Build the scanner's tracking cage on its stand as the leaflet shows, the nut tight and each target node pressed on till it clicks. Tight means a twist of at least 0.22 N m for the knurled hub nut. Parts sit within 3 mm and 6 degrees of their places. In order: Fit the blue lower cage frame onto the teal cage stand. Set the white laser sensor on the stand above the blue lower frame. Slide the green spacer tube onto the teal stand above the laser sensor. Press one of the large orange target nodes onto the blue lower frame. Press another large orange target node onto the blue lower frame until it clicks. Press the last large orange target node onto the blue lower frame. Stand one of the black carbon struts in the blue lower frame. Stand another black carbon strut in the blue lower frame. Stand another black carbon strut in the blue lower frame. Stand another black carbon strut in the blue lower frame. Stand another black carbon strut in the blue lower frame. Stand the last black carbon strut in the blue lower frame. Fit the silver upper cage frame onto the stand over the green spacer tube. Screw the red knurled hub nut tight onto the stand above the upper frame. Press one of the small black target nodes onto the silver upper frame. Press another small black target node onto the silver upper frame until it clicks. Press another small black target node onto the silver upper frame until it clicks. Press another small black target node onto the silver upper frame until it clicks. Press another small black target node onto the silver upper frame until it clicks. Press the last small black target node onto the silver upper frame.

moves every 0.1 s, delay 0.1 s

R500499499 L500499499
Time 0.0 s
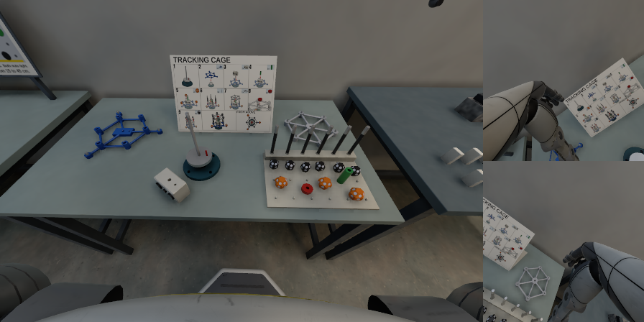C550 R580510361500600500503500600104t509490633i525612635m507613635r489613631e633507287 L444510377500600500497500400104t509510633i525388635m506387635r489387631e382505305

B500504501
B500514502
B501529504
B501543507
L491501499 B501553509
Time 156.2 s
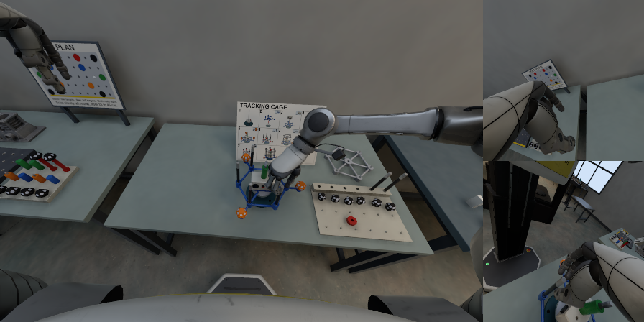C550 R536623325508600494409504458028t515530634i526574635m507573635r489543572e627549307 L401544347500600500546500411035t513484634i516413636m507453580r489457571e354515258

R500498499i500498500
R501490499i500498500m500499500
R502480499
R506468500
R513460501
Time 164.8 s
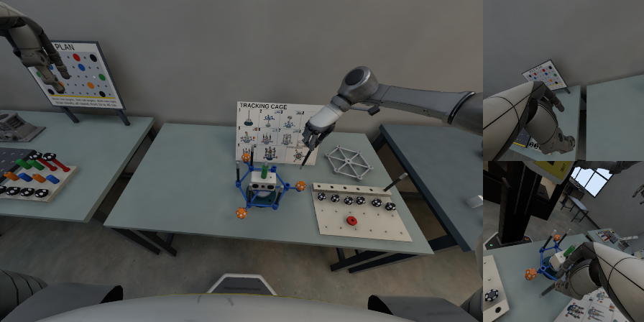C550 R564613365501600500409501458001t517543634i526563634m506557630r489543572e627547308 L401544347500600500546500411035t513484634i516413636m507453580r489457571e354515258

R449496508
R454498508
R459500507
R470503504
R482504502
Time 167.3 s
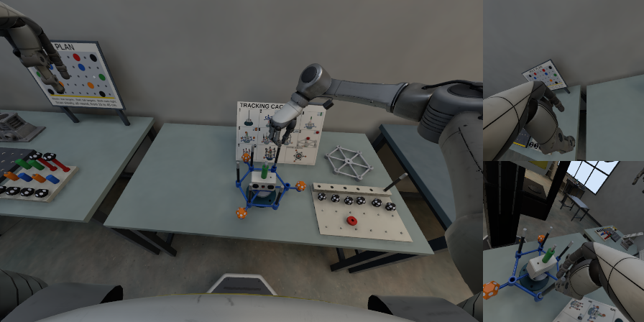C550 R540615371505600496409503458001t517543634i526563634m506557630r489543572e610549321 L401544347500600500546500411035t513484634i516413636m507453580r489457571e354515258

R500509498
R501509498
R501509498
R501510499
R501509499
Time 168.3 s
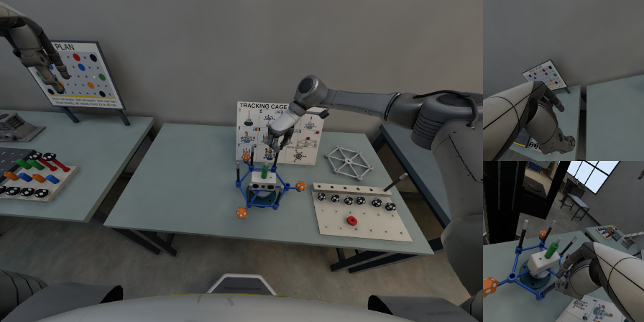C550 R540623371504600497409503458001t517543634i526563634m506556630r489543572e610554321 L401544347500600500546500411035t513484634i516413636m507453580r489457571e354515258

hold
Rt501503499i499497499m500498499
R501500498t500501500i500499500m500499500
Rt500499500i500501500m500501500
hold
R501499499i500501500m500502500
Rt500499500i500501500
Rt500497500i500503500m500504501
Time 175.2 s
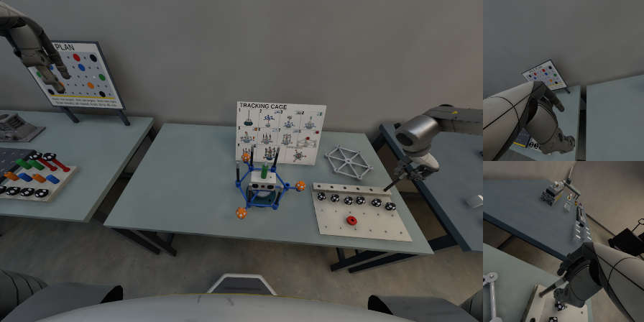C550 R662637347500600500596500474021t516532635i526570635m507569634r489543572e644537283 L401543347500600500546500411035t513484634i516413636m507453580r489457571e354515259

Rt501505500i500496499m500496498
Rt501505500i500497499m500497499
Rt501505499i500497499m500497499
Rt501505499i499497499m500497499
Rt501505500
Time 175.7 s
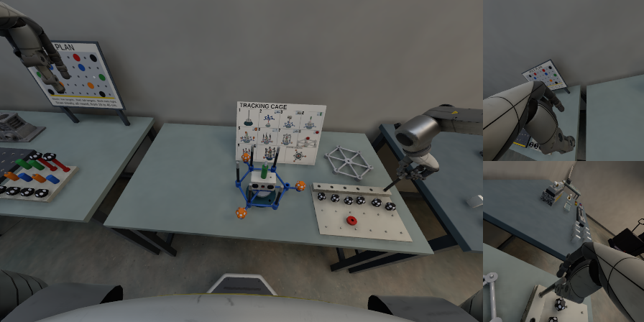C550 R662637347500600500596500474009t517539634i526565633m507564632r489543572e644537283 L401543347500600500546500411035t513484634i516413636m507453580r489457571e354515259

Rt501504500i499498500m500497500
Rt501505500i500498500m500497500
Rt501507498
Rt501508498i500497500m499496499
R500498499i500497499
R500492499t502508498
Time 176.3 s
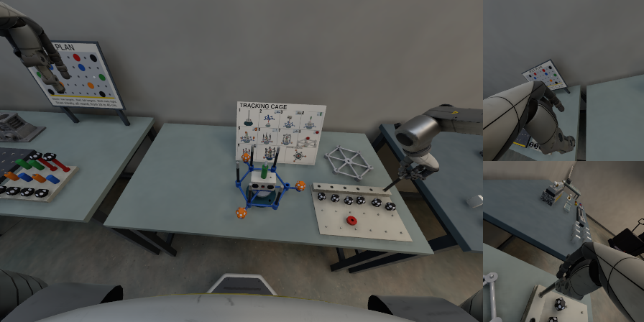C550 R662637347500600500596500474003t517544634i526564634m506562632r489543572e644537283 L401543347500600500546500411035t513484634i516413636m507453580r489457571e354515259

R500484499m500499499
R499478499
R497476499
R489474499
R478473499
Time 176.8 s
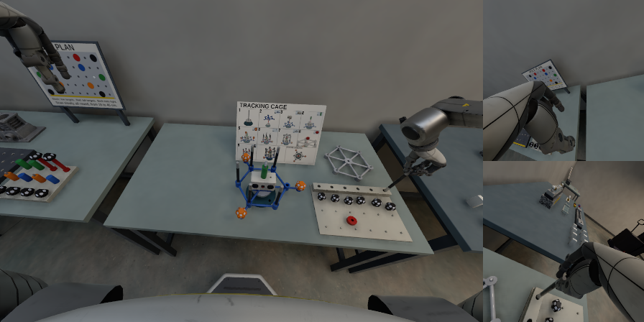C550 R661628347500600500597500474002t518545634i527564634m506562632r489543572e645532280 L401543347500600500546500411035t513484634i516413636m507453580r489457571e354515259

R464475499
R453479499
R446483499e490491516
R444486499
R444488499
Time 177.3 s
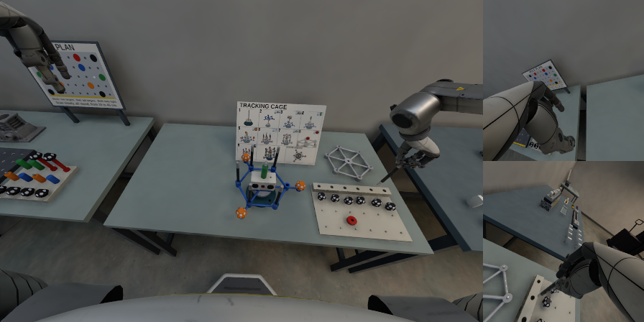C550 R640617347501600501597499474002t518545634i527564634m506562632r489543572e642526283 L401544347500600500546500411035t513484634i516413636m507453580r489457571e354515259

R444490498499500501500
R443490498
R443490499
R443490499
R443490499e476497530
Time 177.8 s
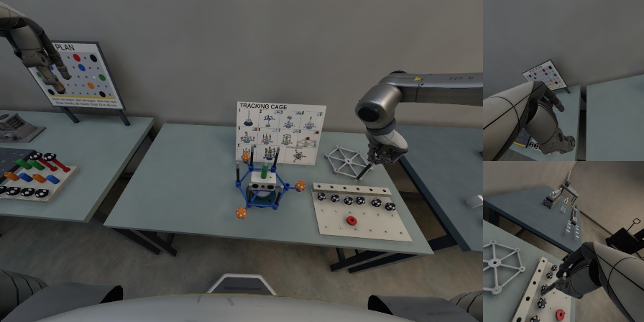C550 R612612347500600500597500474002t518545634i527564634m506562632r489543572e634526295 L401544347500600500546500411035t513484634i516413636m507453580r489457571e354515259

R443490498
R444491498500500501500
R444491498500500502500e468495530
R445491498e462487530
R446492499e455483530
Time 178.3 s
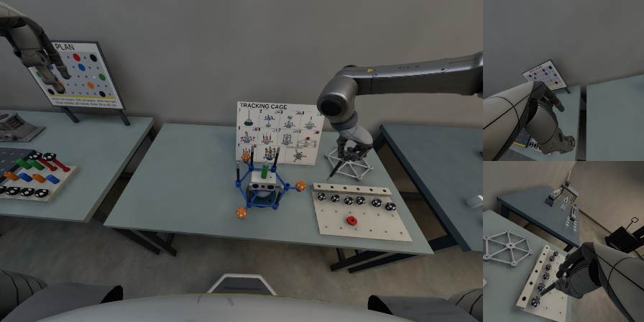C550 R583607347499600501597501474002t518545634i527564634m506562632r489543572e619522310 L401544347500600500546500411035t513484634i516413636m507453580r489457571e354515258

R447494499e458489527
R450498499e460499525
R454503498e463506523
R461511498
R469516498
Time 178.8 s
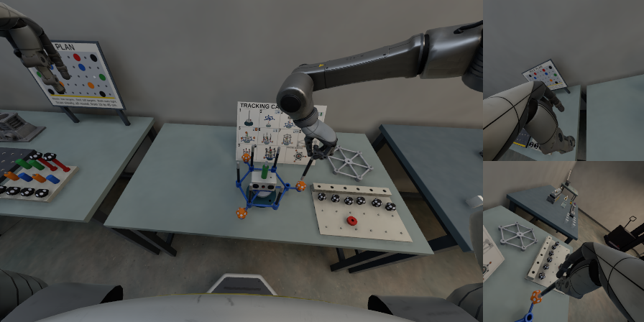C550 R557607346500600500597501474002t518545634i527564634m506562632r489543572e599521323 L401544347500600500546500411035t513484634i516413636m507453580r489457571e354515258

R482518498
R493515498
R499509499
R501504499
hold
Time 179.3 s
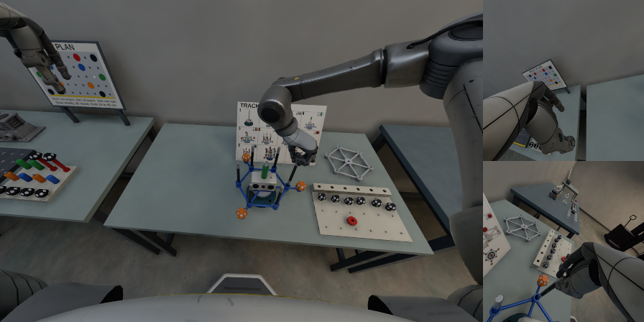C550 R550614346499600500597501474002t518545634i527564634m506562632r489543572e595526326 L401544347500600500546500411035t513484634i516413636m507453580r489457571e354515258

hold
hold
hold
hold
R503499499
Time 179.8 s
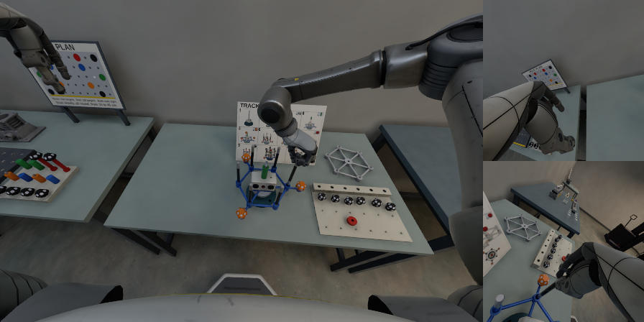C550 R550614346499600500597501474002t518545634i527564634m506562632r489543572e595526326 L401544347500600500546500411035t513484634i516413636m507453580r489457571e354515258

hold
hold
hold
R499503498501500499500
R497506498502500498500
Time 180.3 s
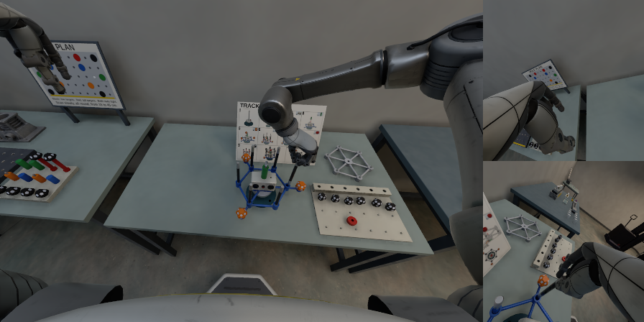C550 R550614346499600500597501474002t518545634i527564634m506562632r489543572e595527326 L401544347500600500546500411035t513484634i516413636m507453580r489457571e354515258

R498508498
R499509498
R501510499
R502511499
R502510499
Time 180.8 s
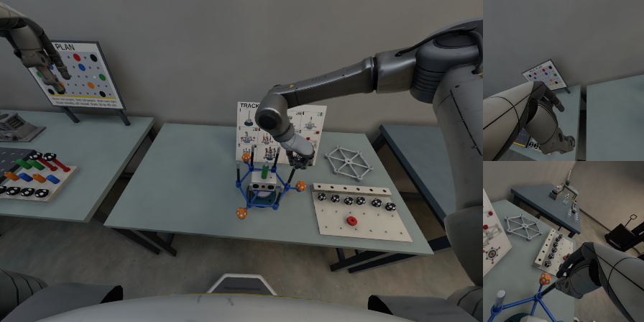C550 R549619346501600502597500474002t518545634i527564634m506562632r489543572e593530327 L401544347500600500546500411035t513484634i516413636m507453580r489457571e354515258

R501509498
R500505499
R500503499
hold
hold
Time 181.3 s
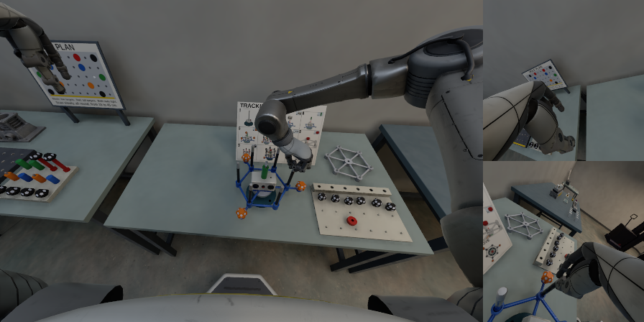C550 R549623346501600502597500474002t518545634i527564634m506562632r489543572e592532328 L401544347500600500546500411035t513484634i516413636m507453580r489457571e354515258

hold
Rt500501500i500498500m500499500
Rt500501500i500499500m500499500
R501499499t500499500i500501500m500501500
hold
Ri500502500m500502500
R501499498t500499500m500502500
Rt499495500i500506500m500506500
Rt498488500i499510501m500512502
R501499499t498488500i499508501m501510502
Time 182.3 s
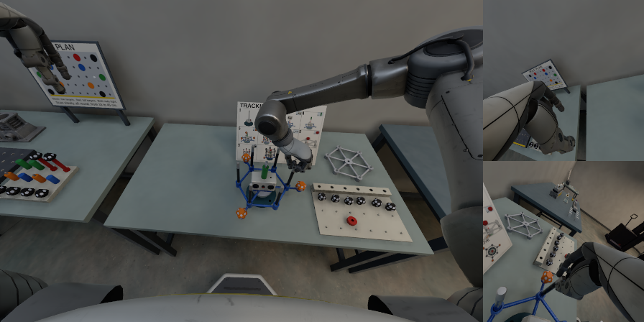C550 R549623346501600502597500474011t517541634i527569634m506567632r489543572e592532328 L401544347500600500546500411035t513484634i516413636m507453580r489457571e354515258

Rm501505502
R502498499i499500500m501500501
R504493500500499500500t500498500i500498500m500498501
R506488502500498500500
R511485504500496500500i500497500m500498500
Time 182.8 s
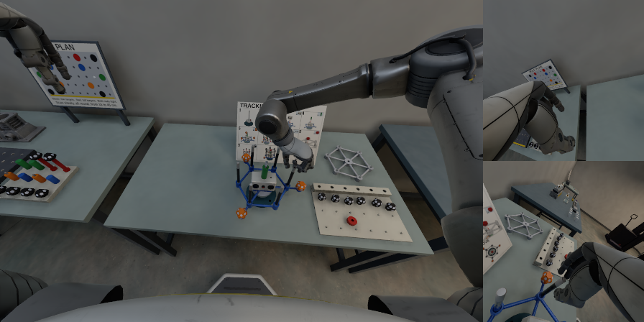C550 R550621346501600502597500475028t515530634i526574635m507574635r489543572e593530327 L401544347500600500546500411035t513484634i516413636m507453580r489457571e354515258

R515486506500494500500
R514490505500494500500
R510494503500496500500
R506497501
R503498501
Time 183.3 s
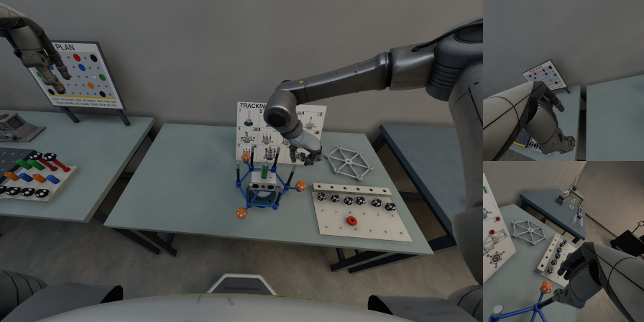C550 R555616349500600502599500483026t515530634i526572635m507572635r489543572e598526325 L401544347500600500546500411035t513484634i516413636m507453580r489457571e354515258

hold
R501499499
hold
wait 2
Rt499496501i499506502m500496498
Rt497484502i497519503m499482485
